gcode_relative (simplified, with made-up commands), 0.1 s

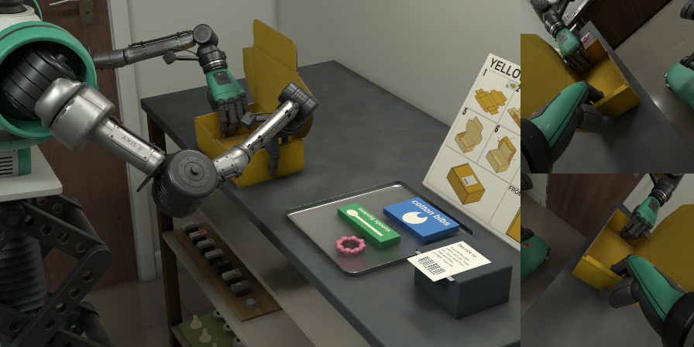R 514 -117 847, 0 3 -100, 0 100 3, 4, tips 15 38 123, 21 56 125, 5 56 122, -12 57 119, -27 57 108. L 510 119 851, 0 -4 -100, 1 100 -4, 4, tips 15 -38 123, 20 -57 125, 5 -57 123, -12 -58 121, -27 -59 109. Base. Camera -206 -1617 1679, 38 81 -45, 90 -44 -3

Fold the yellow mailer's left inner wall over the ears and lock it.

T1 G91 G1 X0.0 Y0.0 Z0.0 A0.0 B0.0 C0.0 S0.0
T2 G91 G1 X0.0 Y0.0 Z0.0 A0.0 B0.0 C0.0 S0.0
M100 (base) 1.7 -6.8 -0.1
